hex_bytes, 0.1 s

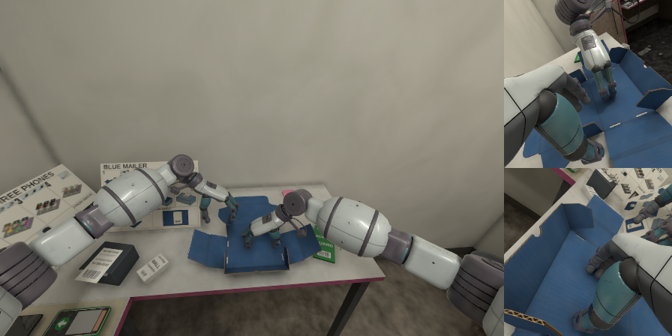R 39 652 495, -1 100 8, -100 -1 2, 77, tips 21 9 153, 30 107 155, 6 105 154. L -129 559 549, 6 99 -12, -99 5 -11, 75, tips 22 -10 153, 30 -108 155, 6 -103 154. Base. Head -1 31. Camera 675, 0 51 86, 100 0 0

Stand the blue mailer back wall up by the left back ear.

8008008008008008007A780080080080080080080080080077D7D28177DB83D8288808007D680080082C800800832800800800800800800
